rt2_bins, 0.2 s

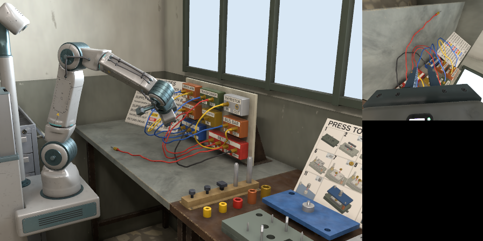R 435 -176 228, 43 65 -63, -6 71 70, 26. Base. Camera -266 -1459 611, 50 83 -25, 86 -51 0

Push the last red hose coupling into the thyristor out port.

0 106 150 149 122 127 140 195 128 128 128
